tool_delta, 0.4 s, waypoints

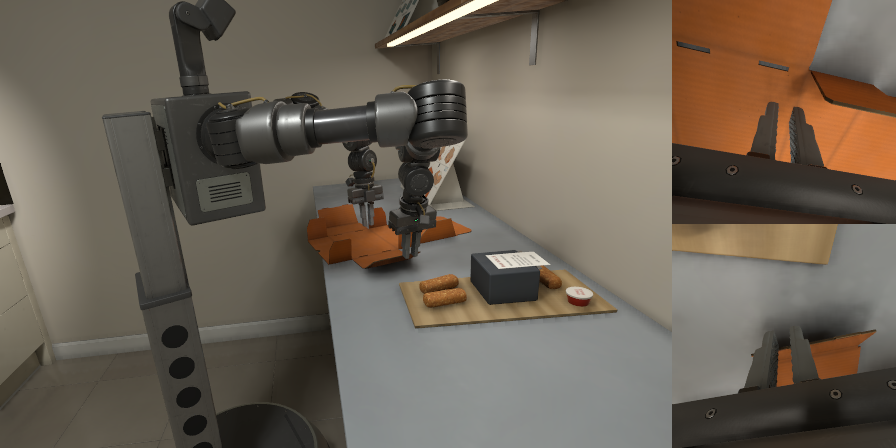R 161 428 1013, -5 99 16, -94 0 -33, 14. L 74 449 1351, 3 100 -8, 94 0 34, 14. Base. Camera 490, -2 31 95, 100 8 0

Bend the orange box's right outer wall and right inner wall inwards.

R500499521500500499545 L502500511500500499537
